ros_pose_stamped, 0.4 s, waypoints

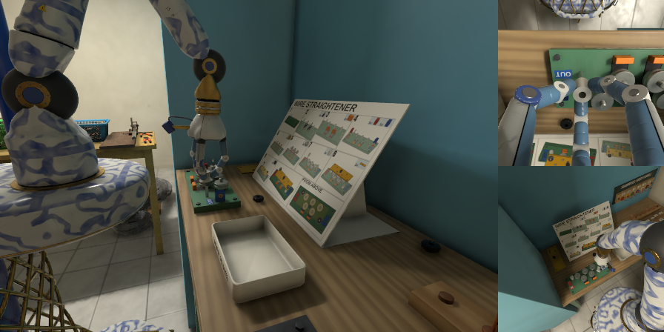R 368 -6 87, -7 4 -100, 49 87 0, 17, tips 0 -15 146, 16 9 146, -14 8 146. Base. Camera 285 -586 280, 31 90 -29, 95 -32 1
pose: {position: {x: 0.3679, y: -0.0059, z: 0.0866}, orientation: {x: -0.255, y: -0.966, z: -0.008, w: 0.039}}
gripper: {position: 0.0168}
thumb: {thumb_x: 0.0000, thumb_y: -0.0153, thumb_z: 0.1463}
index: {index_x: 0.0157, index_y: 0.0086, index_z: 0.1456}
middle: {middle_x: -0.0139, middle_y: 0.0080, middle_z: 0.1462}
base: {forward: 0.0000, left: 0.0000, turn_left: 0.000}

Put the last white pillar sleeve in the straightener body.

pose: {position: {x: 0.3679, y: -0.0058, z: 0.0689}, orientation: {x: -0.255, y: -0.966, z: -0.008, w: 0.039}}
gripper: {position: 0.0019}
thumb: {thumb_x: 0.0000, thumb_y: -0.0079, thumb_z: 0.1429}
index: {index_x: 0.0091, index_y: 0.0038, index_z: 0.1423}
middle: {middle_x: -0.0060, middle_y: 0.0020, middle_z: 0.1422}
base: {forward: 0.0000, left: 0.0002, turn_left: 0.000}
